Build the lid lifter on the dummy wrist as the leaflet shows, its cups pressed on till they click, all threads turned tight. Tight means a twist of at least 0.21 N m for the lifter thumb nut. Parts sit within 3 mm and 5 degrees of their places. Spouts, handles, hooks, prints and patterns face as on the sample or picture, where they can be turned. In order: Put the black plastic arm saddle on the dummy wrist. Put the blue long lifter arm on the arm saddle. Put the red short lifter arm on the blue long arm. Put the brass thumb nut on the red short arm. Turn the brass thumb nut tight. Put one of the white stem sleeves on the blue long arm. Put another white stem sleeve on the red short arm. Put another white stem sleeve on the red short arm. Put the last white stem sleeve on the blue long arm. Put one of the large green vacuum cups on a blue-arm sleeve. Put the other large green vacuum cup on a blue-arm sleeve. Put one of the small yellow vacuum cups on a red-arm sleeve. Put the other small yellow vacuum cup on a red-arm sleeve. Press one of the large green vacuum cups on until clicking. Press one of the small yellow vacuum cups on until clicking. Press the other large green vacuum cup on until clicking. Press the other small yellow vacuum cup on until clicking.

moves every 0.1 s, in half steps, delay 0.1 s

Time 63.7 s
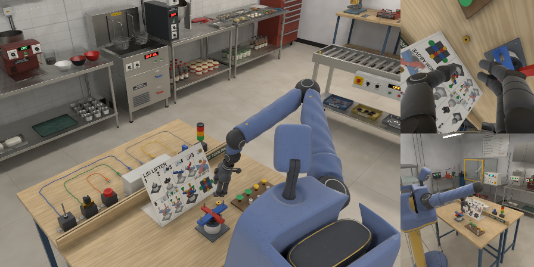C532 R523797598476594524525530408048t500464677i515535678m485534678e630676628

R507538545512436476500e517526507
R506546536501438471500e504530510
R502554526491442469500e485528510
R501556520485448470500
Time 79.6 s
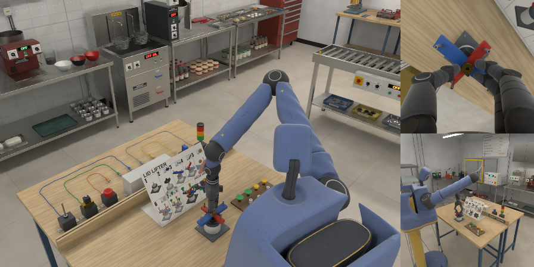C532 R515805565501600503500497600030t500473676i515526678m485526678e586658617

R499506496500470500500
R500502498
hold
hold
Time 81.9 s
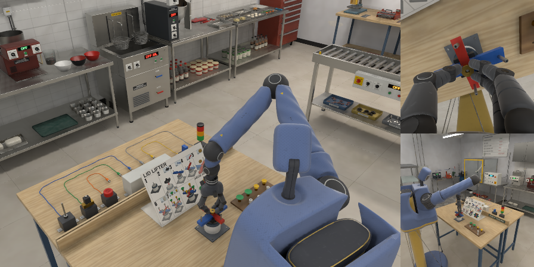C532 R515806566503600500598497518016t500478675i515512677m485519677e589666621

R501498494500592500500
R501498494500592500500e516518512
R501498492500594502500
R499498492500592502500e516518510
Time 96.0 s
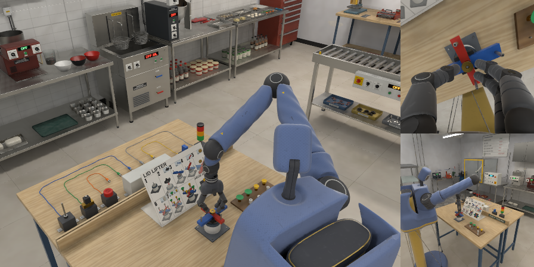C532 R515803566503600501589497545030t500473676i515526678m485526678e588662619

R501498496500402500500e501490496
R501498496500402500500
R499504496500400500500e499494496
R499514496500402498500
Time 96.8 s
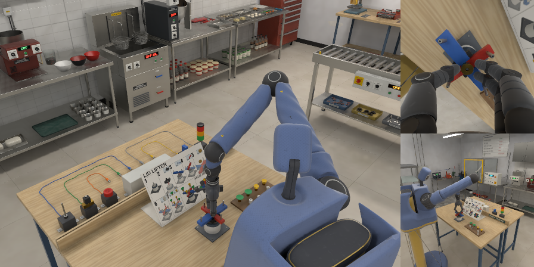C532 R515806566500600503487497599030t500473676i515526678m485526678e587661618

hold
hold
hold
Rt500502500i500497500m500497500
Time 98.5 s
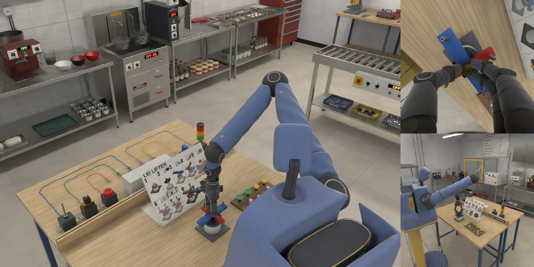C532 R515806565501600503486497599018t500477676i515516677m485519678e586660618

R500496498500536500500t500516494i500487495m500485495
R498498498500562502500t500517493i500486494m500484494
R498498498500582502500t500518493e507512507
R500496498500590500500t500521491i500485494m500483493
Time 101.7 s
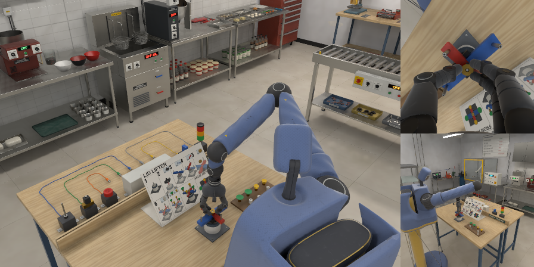C532 R516806565498600501401497512015t500478676i515514677m485517677e594679627

hold
hold
Rt500519492i500487494m500485494
R498492498500496500500t500507497i500495498m500494498
R498486498500482500500t500499500i500501500m500501500
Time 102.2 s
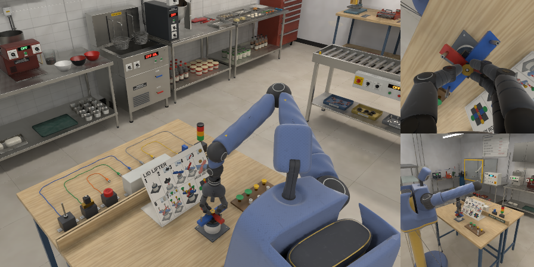C532 R516806565498600501401497516016t500478676i515514677m485517677e594679627

R500482498500462500500t500498500i500502500m500502500e521488503
R500478498500436500500t500498500i500503500m500503500e522482500
R502482498500414500500t500497500i500504500m500505500e520486499
R500490498500406500500t500498500i500509500m500506500e516490499
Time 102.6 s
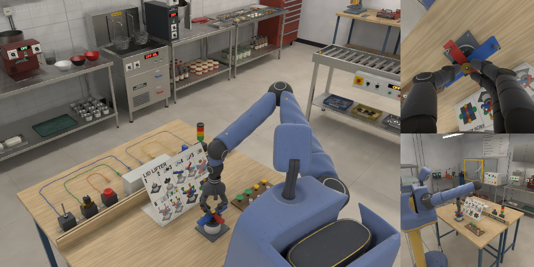C532 R515803565497600500402497481021t500475676i515517677m485520677e597676626

R500496498500404498500i500508501e508494501
R500498498502400498500t500500501m500504501
R500498498502402500500t500499501i500503501e504496499
R500498498500404500500
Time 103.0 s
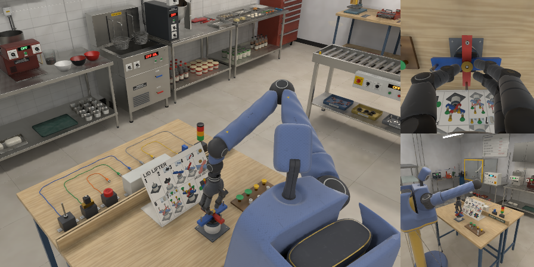C532 R516803565498600498438497422029t500473676i515525678m485525678e597674626

R500498498500402500500i500501500e501490496
R498498498502400500500
R498498498502402500500
R499498496502404498500e493488495
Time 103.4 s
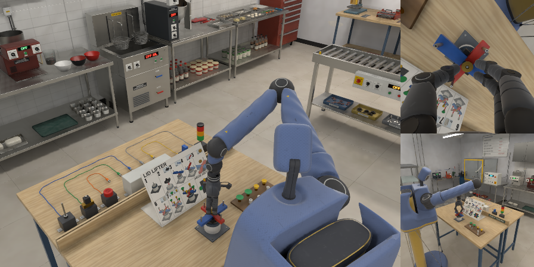C532 R516803566500600498505498400031t500473677i515526678m485526678e595672625

R500498498500402500500
R497496496500400500500e495486493
R499498496502404500500
R497496496502402500500
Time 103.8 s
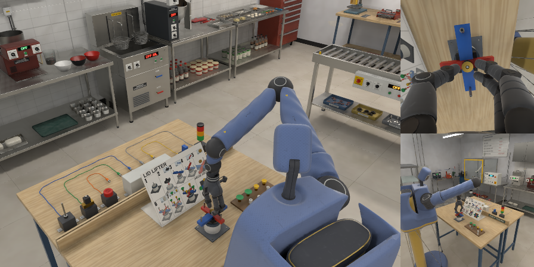C532 R516803566501600498569498428031t500473677i515526678m485526678e593668623

R497498496502402500500e493488493
R497498496500402500500
R499498496500402498500e493486493
R500498498502402498500
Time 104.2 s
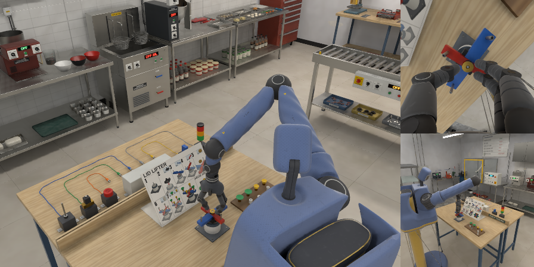C532 R515803566502600499600498491031t500473677i515526678m485526678e591665621

R499496496502402500500e495486493
R499498496500402500500
R499498496500402500500e501488496
R499498496500402500500
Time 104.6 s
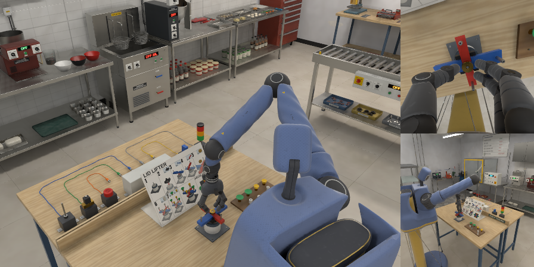C532 R515803566502600501581498559031t500473677i515526678m485526678e589662619

R499498496502400500500
R499504496502400500500e502496498
R499510496500404500500
R499512496500422500500e500504500
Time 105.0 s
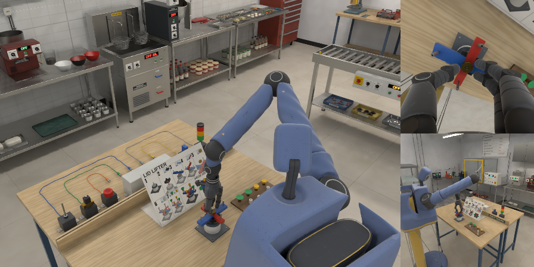C532 R515804565500600503521497598031t500473677i515526678m485526678e588660618

R500512498500444500500
R500506498500470500500
R499502496
hold
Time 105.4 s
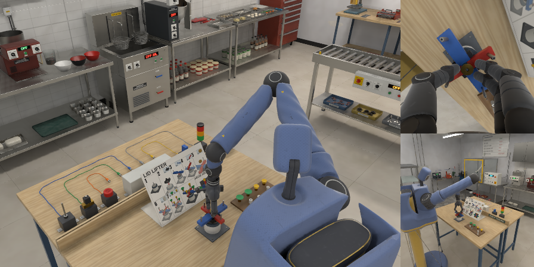C532 R515806565499600502486498599031t500473677i515526678m485526678e588661619

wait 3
Rt500504500i500497500m500496500
Rt500505500i500495500m500494500
R500500498t500505500
Rt500501500i500495500m500494500
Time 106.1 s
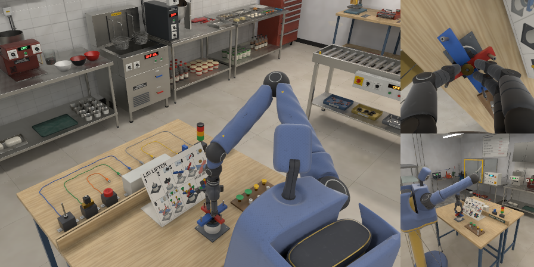C532 R515806565499600502486498599025t500475677i515523678m485522678e588661619

Ri500495500m500494500
Ri500495500m500499500
Rt500500499i500495500
Ri500498500
Rt500511497i500494498m500490497
R499498496t500519493i500488495m500484494
R499498496502502500500
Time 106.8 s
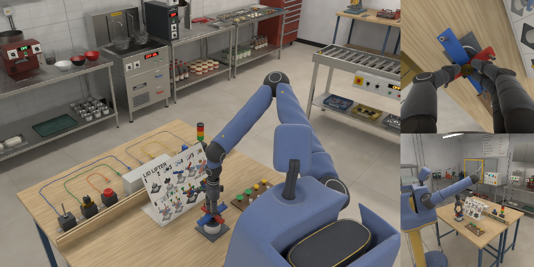C532 R515806565499600502487498599020t500476677i515517678m485519678e588661619

R499498496502516500500t500519492i500487494m500483493
R500496498500538500500t500519493m500483494
R500496498498564500500e507510507
R500498498500582502500i500488495
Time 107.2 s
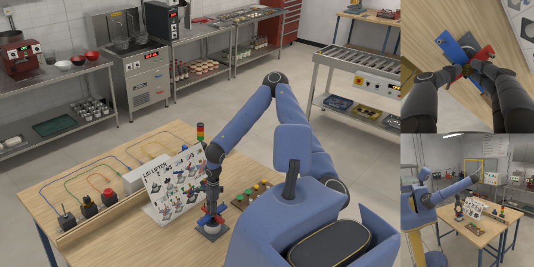C532 R515806565500600503506497600018t500477676i515516677m485519678e587662619

R500498498500592502500t500520492i500487495m500482493
R499496496500594500500t500522491i500485494m500480492e505512507
R499498496500594500500t500525489i500483493m500478491
R499498496500596500500t500526488i500482492m500477490e505512507
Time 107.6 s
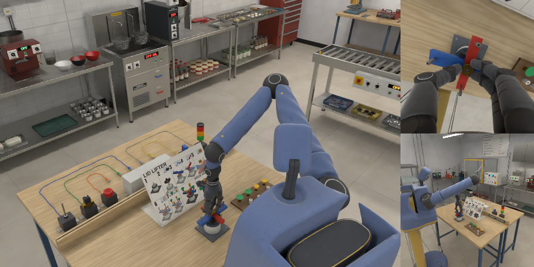C532 R515806566501600502566497575017t500477676i515516677m485519678e587665620

R499496496500594502500
R499496496500594502500t500525489
R499496496500594502500e511516508
R499496496500594500500
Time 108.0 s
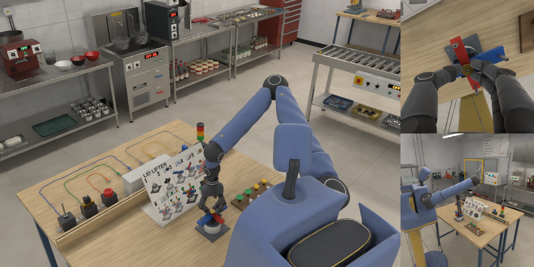C532 R515807566502600501599498515017t500478676i515516677m485519678e589667622

R499496494500594500500
R499496494500594502500e516518512
R499496494500594502500
R499496494500596502500e516516510
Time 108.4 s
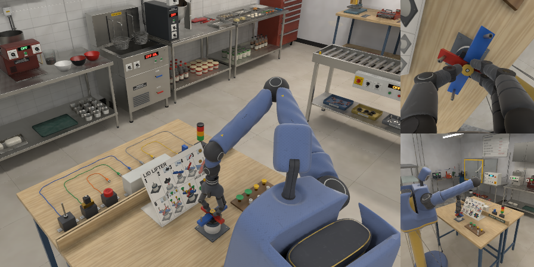C532 R516807566502600500585498448017t500478676i515515677m485519678e590671623

R497496494500594502500
R497496494500594502500e516516510
R497496494500594502500
R497496494500594502500e515516508
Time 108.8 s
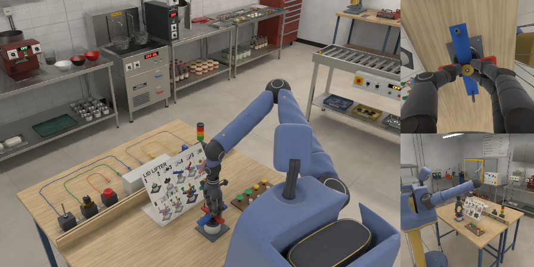C532 R516807566501600499533498405017t500478676i515515677m485519678e593674625

R497496496500596502500
R495496497500594502500e513514508
R495496497500596500500
R495496497500594502500e511512506
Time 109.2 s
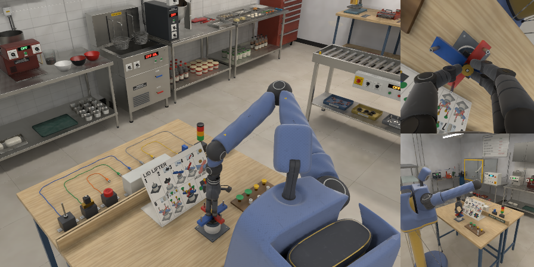C532 R516807565500600498464498407017t500478676i515515677m485518678e594677626

R495496497500582502500
R495496497500570502500
R496496499500564500500e505508503
R496496499500562500500
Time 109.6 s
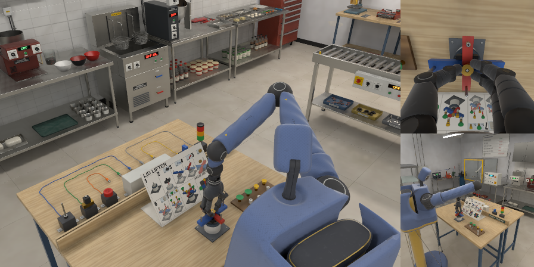C532 R516807565498600499419498441017t500477676i515515677m485518678e595678627

R496496499500560502500
R496496499500562502500e509506503
R496496499500562502500
R496496499500560500500
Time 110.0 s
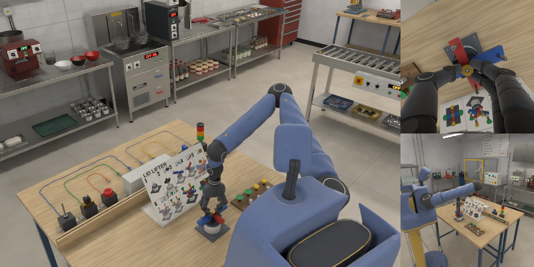C532 R516807565498600499402498483017t500477676i515515677m485518678e595679627

R496496501500548500500
R498496500502536500500
R498496500502520502500e506496501
hold
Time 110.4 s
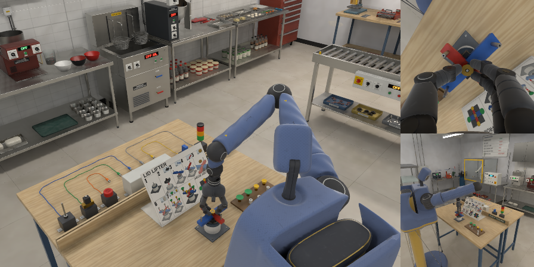C532 R516807565498600500401498515017t500477676i515515677m485518678e594680627

hold
hold
Rt500514494i500490496m500487495
R498492500500496500500t500501500i500499500m500499500
R498486500500482500500t500499500i500501500m500501500
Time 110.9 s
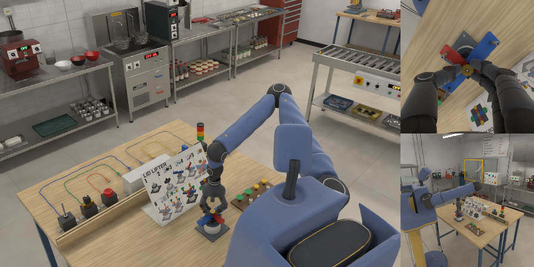C532 R516807565498600500401497516017t500477676i515515677m485519678e595680627

R500482500500464502500t500498500i500503500m500503500
R500480500502436502500t500498499i500503499m500504499
R500482498502414500500t500496500i500508500m500507500e514482498
R499488496502404498500t500498500i500508500e508484497
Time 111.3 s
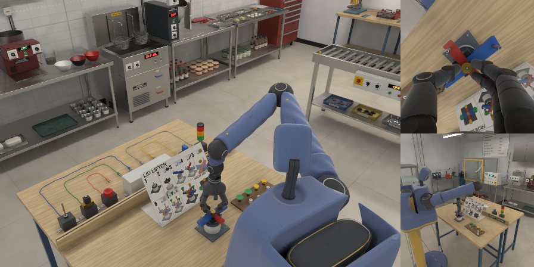C532 R516804565497600500402497482023t500474676i515518677m485522678e597677627

R499494496500402498500e508492499
R500498498500402500500i500503501m500501500
R498498500502402500500i500502501e504494499
R500498498502402500500
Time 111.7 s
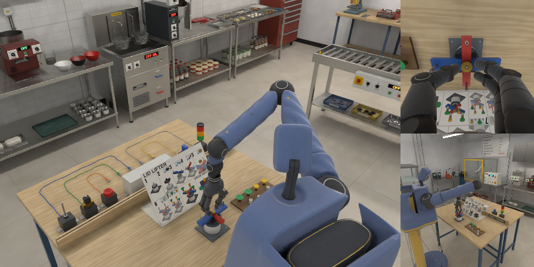C532 R516803565498600498437497422031t500472676i515525678m485526678e597675626

R499498496502402500500e497490496
R499498496500402500500
R498498498500404498500e495488495
R498498498502402498500
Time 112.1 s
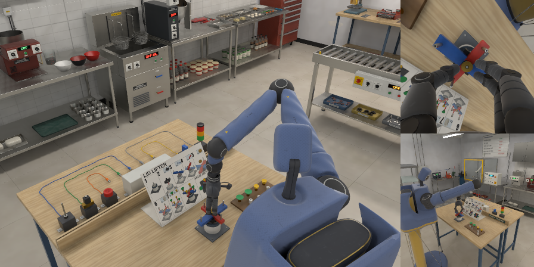C532 R516803565499600497504497400031t500472676i515526678m485526678e596672625

R498496498502402500500
R499498496500402500500e495488495
R500498498500402500500
R500498498502402500500
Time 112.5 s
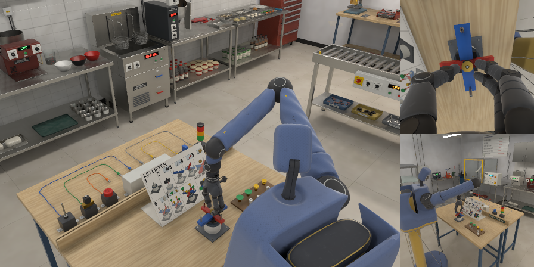C532 R516803566502600498569497428031t500472676i515526678m485526678e593669623

R497498496502402500500e493486493
R497496496502402500500
R497496496500402500500e497484492
R499498496500402500500
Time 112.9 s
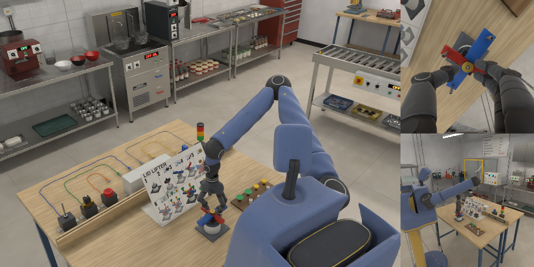C532 R515803566502600500600498491031t500472676i515526678m485526678e591666621

R499498496502402500500
R499498496502402500500e497488494
R499498496502404500500
R499498496500404500500
